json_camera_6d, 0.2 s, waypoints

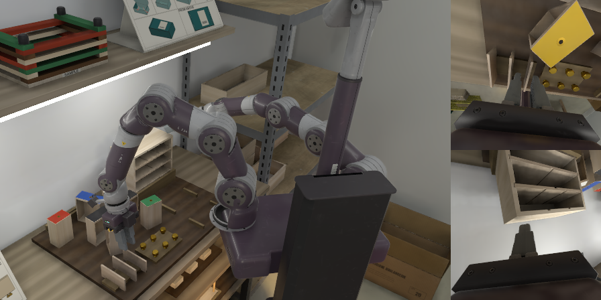R -212 -80 1654, -92 32 22, -4 50 -87, 0. L -294 277 1325, 8 89 45, 54 -42 73, 22. Base. Camera 1042, 8 -86 -51
{"right": {"position": [-0.212, -0.080, 1.654], "rotation": [0.387, 0.805, 0.449, -0.037, 0.500, -0.865], "gripper": 0.000}, "left": {"position": [-0.294, 0.277, 1.325], "rotation": [-0.835, -0.184, 0.519, 0.544, -0.420, 0.726], "gripper": 0.022}, "base": [0.000, 0.000, 0.000]}

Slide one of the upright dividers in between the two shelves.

{"right": {"position": [-0.211, -0.077, 1.659], "rotation": [0.393, 0.800, 0.453, -0.030, 0.504, -0.863], "gripper": 0.000}, "left": {"position": [-0.296, 0.280, 1.337], "rotation": [-0.833, -0.180, 0.523, 0.548, -0.387, 0.741], "gripper": 0.022}, "base": [0.000, 0.000, 0.000]}
